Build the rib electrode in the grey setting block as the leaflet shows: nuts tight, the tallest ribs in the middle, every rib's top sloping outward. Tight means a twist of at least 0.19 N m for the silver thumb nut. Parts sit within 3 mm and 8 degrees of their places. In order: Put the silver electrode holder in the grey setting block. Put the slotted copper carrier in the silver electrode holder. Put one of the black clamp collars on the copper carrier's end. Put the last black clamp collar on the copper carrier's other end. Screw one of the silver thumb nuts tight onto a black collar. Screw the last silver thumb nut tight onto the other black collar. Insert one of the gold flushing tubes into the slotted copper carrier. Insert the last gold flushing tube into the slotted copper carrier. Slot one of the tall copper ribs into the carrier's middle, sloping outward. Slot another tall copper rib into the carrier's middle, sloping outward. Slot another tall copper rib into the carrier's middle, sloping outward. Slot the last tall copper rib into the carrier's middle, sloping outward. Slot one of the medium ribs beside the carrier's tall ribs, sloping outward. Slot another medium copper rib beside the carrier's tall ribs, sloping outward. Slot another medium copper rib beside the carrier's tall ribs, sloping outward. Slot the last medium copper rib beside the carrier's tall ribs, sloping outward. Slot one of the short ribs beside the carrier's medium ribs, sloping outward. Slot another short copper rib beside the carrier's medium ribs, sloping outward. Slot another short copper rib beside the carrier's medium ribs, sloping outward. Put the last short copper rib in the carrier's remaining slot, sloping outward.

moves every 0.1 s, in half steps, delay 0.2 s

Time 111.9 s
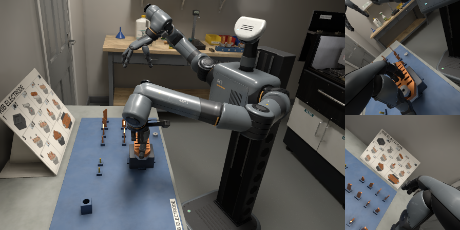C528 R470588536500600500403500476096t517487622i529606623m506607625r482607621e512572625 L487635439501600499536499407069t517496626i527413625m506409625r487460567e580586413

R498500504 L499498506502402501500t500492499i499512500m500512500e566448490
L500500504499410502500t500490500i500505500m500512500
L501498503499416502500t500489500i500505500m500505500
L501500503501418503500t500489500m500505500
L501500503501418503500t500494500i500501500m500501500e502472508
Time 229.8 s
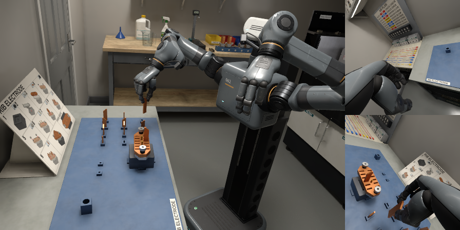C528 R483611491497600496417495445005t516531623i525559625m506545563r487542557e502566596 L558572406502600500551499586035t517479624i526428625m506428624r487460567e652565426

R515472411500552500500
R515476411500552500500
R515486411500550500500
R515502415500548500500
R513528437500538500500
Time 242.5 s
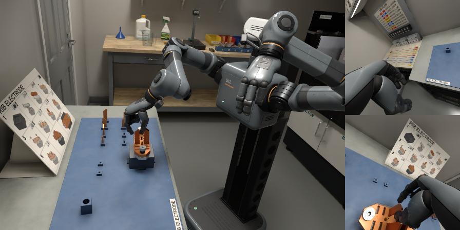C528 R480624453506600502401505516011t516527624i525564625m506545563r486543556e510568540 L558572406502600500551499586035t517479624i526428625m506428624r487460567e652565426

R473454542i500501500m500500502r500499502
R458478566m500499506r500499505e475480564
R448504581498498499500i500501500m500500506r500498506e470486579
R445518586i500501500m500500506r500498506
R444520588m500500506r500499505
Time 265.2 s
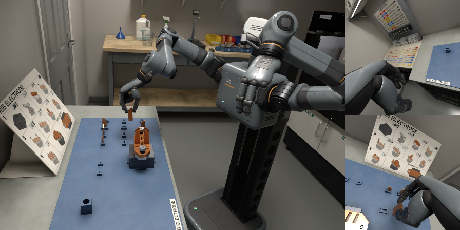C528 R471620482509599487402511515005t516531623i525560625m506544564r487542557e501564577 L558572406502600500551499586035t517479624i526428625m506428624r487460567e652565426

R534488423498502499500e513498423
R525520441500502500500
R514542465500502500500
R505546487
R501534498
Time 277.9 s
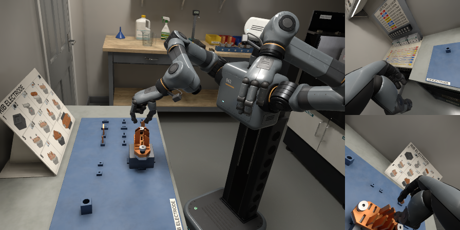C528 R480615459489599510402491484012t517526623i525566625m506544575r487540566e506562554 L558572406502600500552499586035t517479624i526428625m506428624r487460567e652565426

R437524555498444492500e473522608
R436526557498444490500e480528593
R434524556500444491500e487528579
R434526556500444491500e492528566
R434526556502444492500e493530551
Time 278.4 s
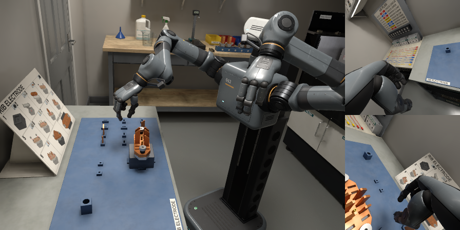C528 R462622473493600504423497436012t517526623i525566625m506544575r487540566e499568580 L558572406502600500552499586035t517479624i526428625m506428624r487460567e652565426

R435524554501444494500e494528533
R433526553503444495500
R433528553506444494500
R443542547506450494500
R463562532502464496500
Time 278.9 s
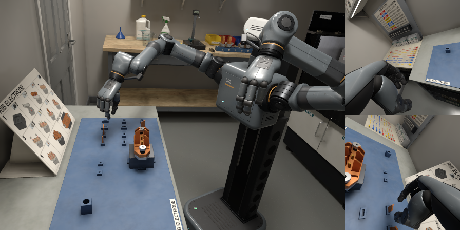C528 R445629488498600503465502406012t517526623i525566625m506544575r487540566e497577587 L558571406502600500552499586035t517479624i526428625m506428624r487460567e652565426

R479570518501480498500
R491564509
R499544502502496501500
R502520501
R500502500500500500500
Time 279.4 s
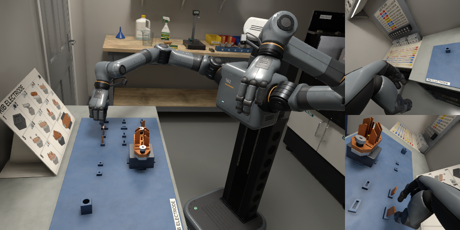C528 R437644494500600505488505401012t517526623i525566625m506544575r487540566e494587585 L558572406502600500552499586035t517479624i526428625m506428624r487460567e652565426

hold
hold
R500514500t500505500i499494500
R500524500e501500498
R500520500i499493499
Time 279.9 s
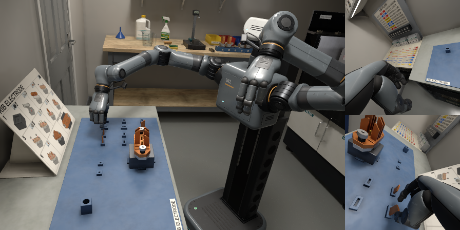C528 R437646494500600505488505401012t517527623i525566625m506544575r487540566e494588584 L558572406502600500551499586035t517479624i526428625m506428624r487460567e652565426

Rt500499500i500495499
Rt501503499i500495498
R502498501t501509498i499493498m500500497r500500497
R499488502t501511497i499492497
R499474502m500500497r500500497
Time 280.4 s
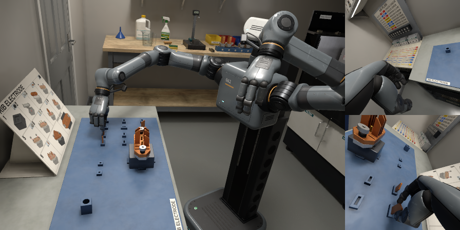C528 R437649494500600505488505401006t517529624i525559625m506544574r487540566e494587584 L558572406502600500551499586035t517479624i526428625m506428624r487460567e652565426

R500470500i499491497m500500497r500500497
R500474500t502509498m500500497r500500497
R500484500m500500497r500500497
hold
Rt503509498m500500497r500501497
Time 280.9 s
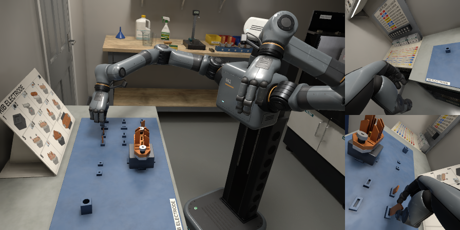C528 R437643494500600505488505401004t516531623i525559625m506544569r487540561e494585584 L558572406502600500551499586035t517479624i526428625m506428624r487460567e652565426

hold
R503494499
R506468494500506500500m500500497r500501498
R511438488500514500500
R525426475500526500500
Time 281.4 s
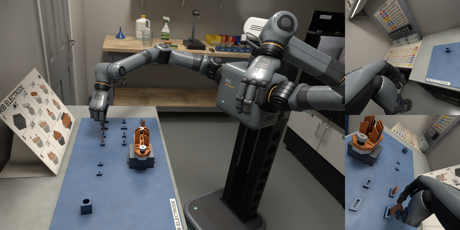C528 R437642494500600505488505401004t516531623i525559625m506544566r487541558e495584585 L558572406502600500551499586035t517479624i526428625m506428624r487460567e652565426

R538430462502538501500m500501499r500501500
R543440453502546501500e514446494
R545450449500550500500e515448485
R547462450500550500500e513456475
R547468450500550500500
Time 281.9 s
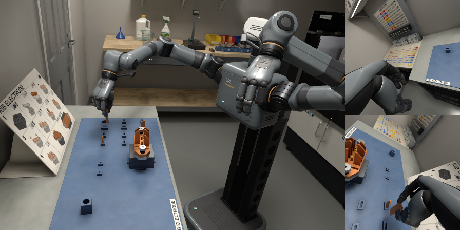C528 R447623484502600505453505412005t516531623i525559625m506545563r486543557e498572584 L558571406502600500551499586035t517479624i526428625m506428624r487460567e652565426

R545470449500552500500
R545470449500552500500
R547470450500550500500
R547472450500550500500
R547472450500552500500e526472425
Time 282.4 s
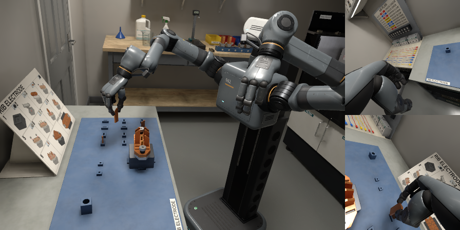C528 R458616472504600505421506439005t516531623i525559625m506545563r486543557e501563572 L558572406502600500551499586035t517479624i526428625m506428624r487460567e652565426

R547470450501552498500e533472420
R547470450501550498500
R547474450502550501500
R547486450502550501500
R545502454500548500500
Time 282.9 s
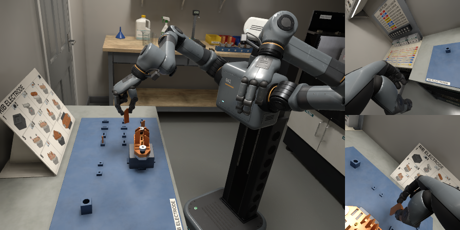C528 R471608458507600503402507483005t516531623i525559625m506545563r486543557e510558550 L558572406502600500551499586035t517479624i526428625m506428624r487460567e652565426

R536528462500538500500
R525550475500526500500
R514560487500516500500e510522472
R506558494500508500500e503518486
R504552497e497516494
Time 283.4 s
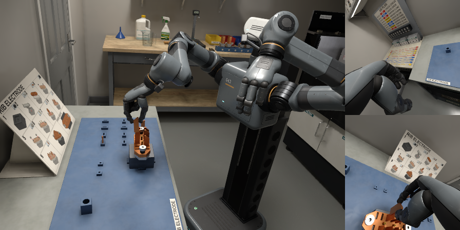C528 R481615448507600501402507518005t516531623i525559625m506545563r486543557e517563534 L558572406502600500551499586035t517479624i526428625m506428624r487460567e652565426

R503542499
R502524501
hold
hold
hold
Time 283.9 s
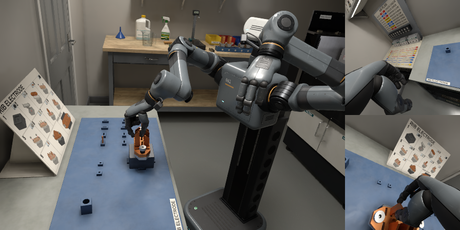C528 R481626447507600501402507520005t516531623i525559625m506545563r486543557e516566534 L558572406502600500552499586035t517479624i526428625m506428624r487460567e652565426

hold
R498502504500498500500
R498504508500496500500
R500506509499496502500
R501508507499496502500
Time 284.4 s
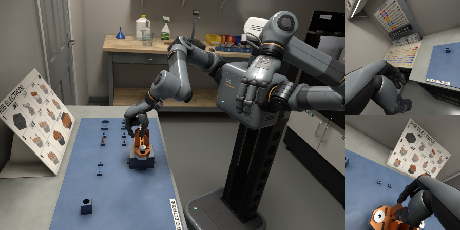C528 R481626448507600501402507519005t516531623i525559625m506545563r486543557e515566535 L558572406502600500552499586035t517479624i526428625m506428624r487460567e652565426

R501510503499498502500
R502510501
R503510499500500504500
R502510501
R502506501
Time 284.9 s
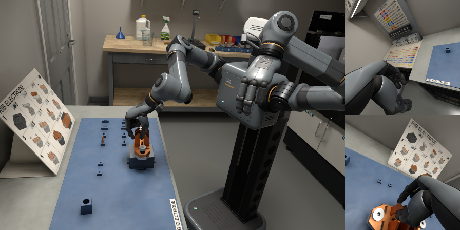C528 R481629449505600500402505517005t516531623i525559625m506545563r486543557e514566536 L558572406502600500551499586035t517479624i526428625m506428624r487460567e652565426

hold
hold
Rt502505499i500495499
R498500499t500501500i500499500
Rt500499500i500501500
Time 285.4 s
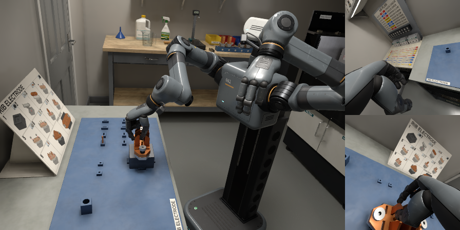C528 R481629449504600500402504517005t516531623i525560625m506545563r486543557e514566536 L558572406502600500551499586035t517479624i526428625m506428624r487460567e652565426

R497498501499500502500t500498500i500501500
R497496501t500498500i500502500
R497492501t500497500i500503500
R498478499t500497500i500504500
R497462501500498500500t500497500
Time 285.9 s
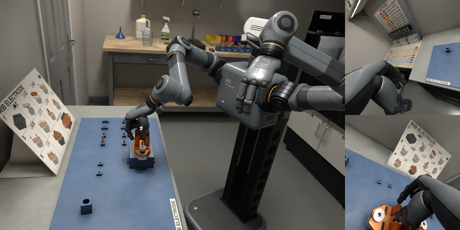C528 R481629449503600500401503517010t516527624i525562625m506545563r486543557e514566536 L558572406502600500551499586035t517479624i526428625m506428624r487460567e652565426

R491450509502488501500t500499500
R479450518504474502500t501501500i500502500m500499505r500499504
R466472525507460504500m500498507r500498506e481478549
R456498531506450506500m500499509r500498507e472486558
R454516535506446506500r500499505e467496566
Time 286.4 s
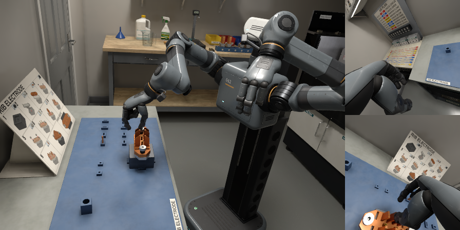C528 R476618452501600503400501499013t516526624i525566625m506543567r487542560e512561543 L558572406502600500551499586035t517479624i526428625m506428624r487460567e652565426

R454522535505446507500m500501504r500499504
R457522534504448509500m500501502
R456524536504448509500
R456524536502446508500m500500501
R456522536501446507500e478516567
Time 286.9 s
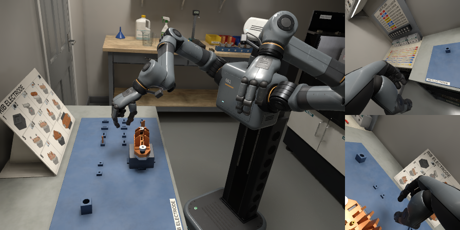C528 R463624462490599507416495446013t517526624i525567625m506544574r487540566e503562561 L558572406502600500552499586035t517479624i526428625m506428624r487460567e652565426

R455522537500446509500e483516566
R455524537500446509500e487518559
R455524537500446509500
R454522535498446508500
R454528537498446508500
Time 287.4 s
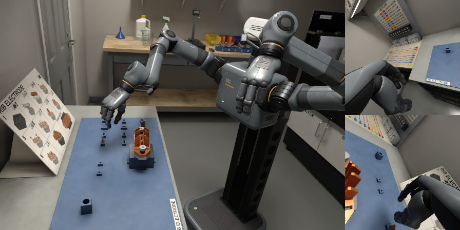C528 R451629471481598500449490414013t517526624i525567625m506544575r487540566e499567577 L558572406502600500552499586035t517479624i526428625m506428624r487460567e652565426

R455536537496448507500
R464554529496460507500
R476568519497472505500
R488566510499486502500e490534497
R496552503e495518493
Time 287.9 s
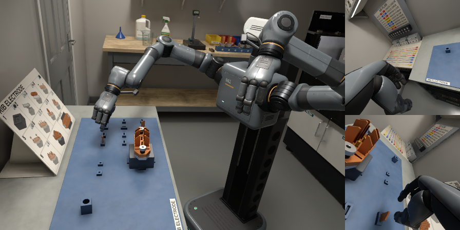C528 R441642478477597488488485402012t517526624i525567625m506544575r487540566e496578584 L558571406502600500552499586035t517479624i526428625m506428624r487460567e652565426

R503528499502498501500
R504512502
hold
hold
R500512500t500503500i499495499
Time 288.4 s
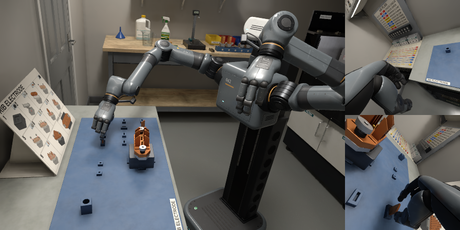C528 R441649479477597488490486401013t517526624i525567625m506544575r487540566e495581583 L558572406502600500551499586035t517479624i526428625m506428624r487460567e652565426

R500524500t500505500i499493499
R500520500
Rt500504500i500496500
Rt500501500i500499500
R500498500t501505498i500496498m500500499r500500499
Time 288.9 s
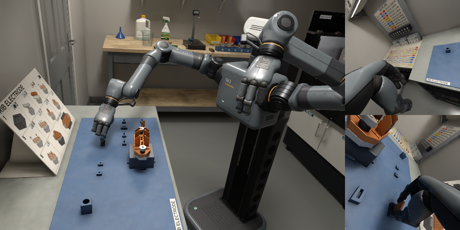C528 R441652479477597488490486401006t516530624i525561625m506544575r487540566e495582583 L558572406502600500551499586035t517479624i526428625m506428624r487460567e652565426

R500488500t501509497i499492497m500500497r500500497
R500476500
R500470500m500500497r500500497
R500474500t502508498m500500497r500500497
R500484500m500500497
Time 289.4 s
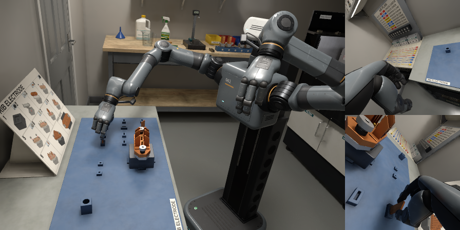C528 R441648479477597488490486401004t516531623i525560624m506544572r487540563e495581583 L558572406502600500552499586035t517479624i526428625m506428624r487460567e652565426

Rm500500497r500500497
hold
Rm500500497r500501497
R503494499
R506466497499506502500
R512436490499512502500m500500497r500501499e512456502
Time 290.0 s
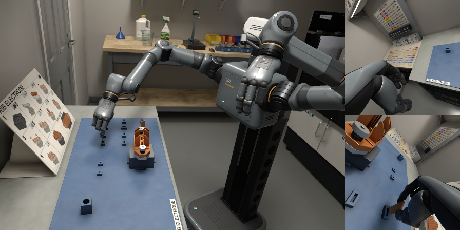C528 R441646479477597488490486401004t516531623i525560624m506544567r487541558e495580584 L558572406502600500552499586035t517479624i526428625m506428624r487460567e652565426

R525422482500522500500
R539424473500534500500
R549434467500542500500m500501499r500501499
R552444462500548500500
R553456460500552500500
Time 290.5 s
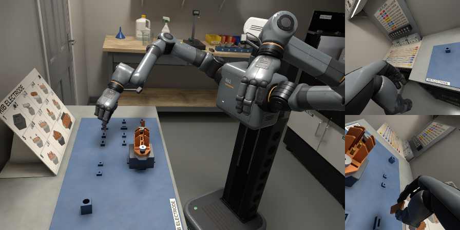C528 R447630474474596493471486405004t516531623i525560624m506544563r487542557e499567582 L558571406502600500552499586035t517479624i526428625m506428624r487460567e652565426

R554462458498552499500
R555468461497550501500
R555472461499550502500e522472428
R555476461500550500500e528472417
R556476459500550500500e533478411
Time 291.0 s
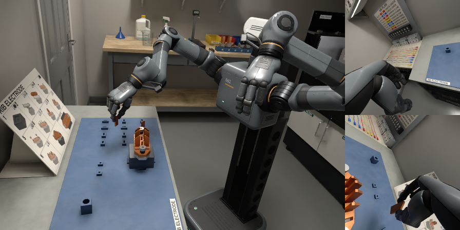C528 R461619464474596505431485429005t516531623i525560624m506545563r486543556e503560568 L558572406502600500551499586035t517479624i526428625m506428624r487460567e652565426

R556478459500550500500e539486410
R553480460501550498500e544494408
R553478460501550498500
R554480463502550501500
R554490463502550501500
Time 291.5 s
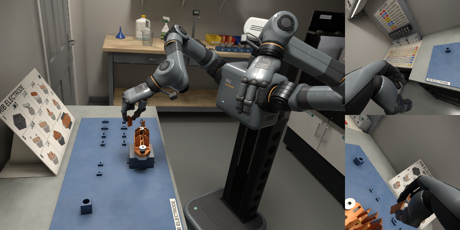C528 R476613454479597516406485468005t516531623i525560624m506545563r486543556e514557544 L558572406502600500551499586035t517479624i526428625m506428624r487460567e652565426

R554506463500548500500
R544530469500540500500
R532550478502530501500t503507498i499492497
R517560489502518501500
R507558495500508500500e510528481
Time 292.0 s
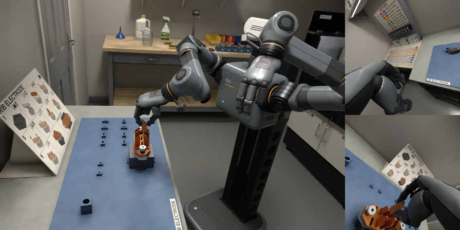C528 R490615445488596524402485510005t516531623i525560624m506545563r486543556e527567522 L559572406502600500551499586035t517479624i526428625m506428624r487460567e652565426

R503550499
R502540501
R500524500
R500508500500500500500
R500500500
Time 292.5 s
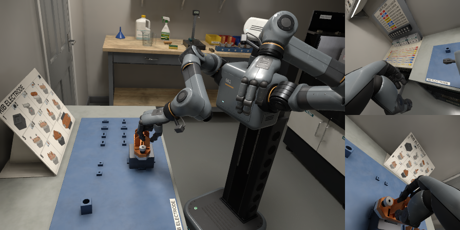C528 R491629444489596525402485515005t517531623i525560624m506545563r486543556e528573520 L558572406502600500552499586035t517479624i526428625m506428624r487460567e652565426

hold
hold
R500502504500496500500
R498504508501494498500
R498504508502494496500
R497506505502494496500
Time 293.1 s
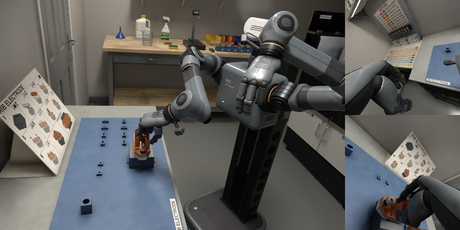C528 R491630444489596525402485514005t517531623i525560624m506545563r486543556e527572521 L558572406502600500552499586035t517479624i526428625m506428624r487460567e652565426

R498508504
R499510502
R500510500
R500510500
R500510500
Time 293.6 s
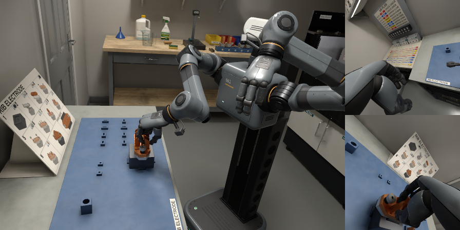C528 R491632446490596525401487510005t517531623i525560624m506545563r486543556e525572522 L558572406502600500551499586035t517479624i526428625m506428624r487460567e652565426

R500510500
hold
hold
hold
Rt501504499i500496499
